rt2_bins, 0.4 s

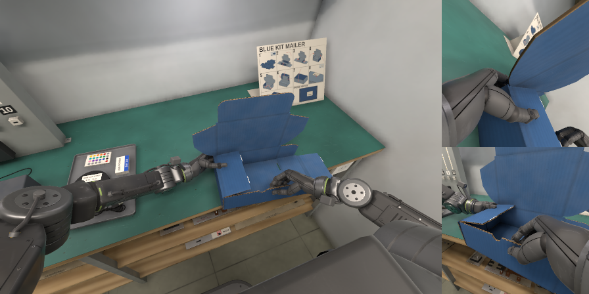R 331 -270 866, 11 68 -73, 99 1 16, 0, tips 13 36 103, 18 46 104, 3 43 104, -9 41 101, -23 44 92. L 477 -168 869, -45 -89 2, -86 44 25, 50, tips 28 -9 105, 18 -69 106, 4 -73 105, -10 -84 103, -24 -89 85. Base. Head -20 50. Camera 122 -27 1400, 60 -22 -77, -34 -94 0

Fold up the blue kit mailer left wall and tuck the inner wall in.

0 128 128 128 128 128 128 255 128 128 129 128 128 128 128 128 128 128 128 128 128 128 128 128 128 128 128 128 128 162 127 133 128 128 128 128 128 131 128 128 130 128 128 128 128 128 128 128 128 128
